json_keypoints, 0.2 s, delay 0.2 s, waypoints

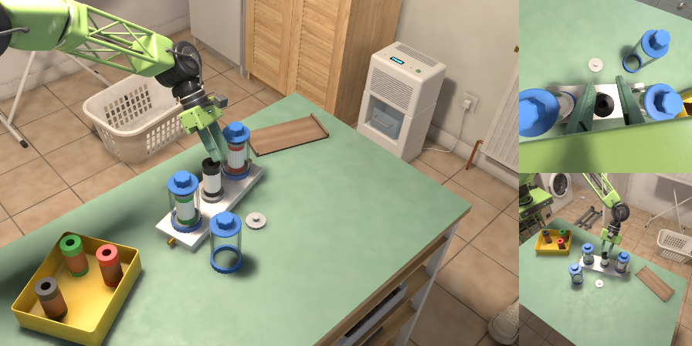R 1018 -79 182, 10 -62 -78, -82 -50 29, 34. Base. Camera 520 -896 1054, 43 58 -69, 82 -58 3
{"arm": {"points": [1005.3, -4.2, 275.7, 1039.7, -65.2, 174.6, 995.5, -92.0, 190.1]}, "base": [0.0, 0.0, 0.000]}

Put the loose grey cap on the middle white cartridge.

{"arm": {"points": [1045.6, -121.5, 265.1, 1071.1, -133.5, 145.4, 1032.9, -170.8, 153.2]}, "base": [0.0, -0.6, 0.000]}
